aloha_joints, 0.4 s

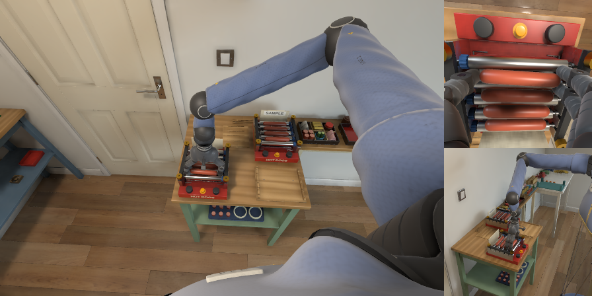R joints 87 34 -114 116 -64 -15 101, 618 -115 100, 3 6 -100, 38 92 7, 117, tips 0 -70 177, 15 70 178, -15 69 178. Torso joints 880. Base. Head -19 51. Camera 129 -31 870, 59 -20 -78, -33 -94 0
[1.520, 0.600, -1.995, 2.019, -1.109, -0.255, 1.757, 0.77, 0.000, -0.070, 0.177, 0.015, 0.070, 0.178, -0.015, 0.069, 0.178, 0.880, 0.000, 0.000, 0.000, -0.333, 0.887]

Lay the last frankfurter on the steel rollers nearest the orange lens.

[1.520, 0.596, -1.996, 2.017, -1.113, -0.253, 1.759, 0.77, 0.000, -0.071, 0.176, 0.015, 0.070, 0.178, -0.015, 0.070, 0.179, 0.880, 0.000, 0.000, 0.000, -0.333, 0.886]
